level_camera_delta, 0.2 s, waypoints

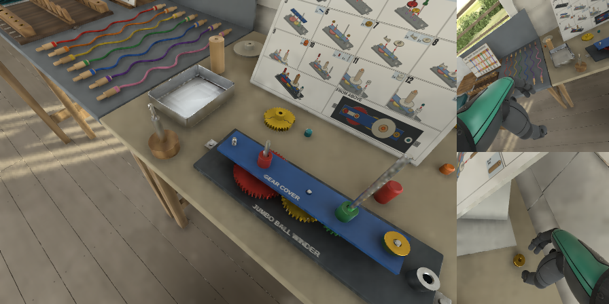R 535 301 343, 0 100 -1, -8 1 100, 43, tips 15 18 124, 24 76 125, 6 76 126, -10 40 66, -22 39 60. L -443 51 202, 8 100 -5, -44 -1 -90, 70, tips 15 -4 124, 24 -89 125, 6 -89 125, -10 -40 66, -22 -39 59. Base. Head 0 34. Camera 355, 0 79 61, 100 0 0

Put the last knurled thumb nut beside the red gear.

R498508503501500500501t500500500i500500500m500500500r500500499l500500500 L500500500500500500501t500500500i500500500m500500500r500500500l501500500
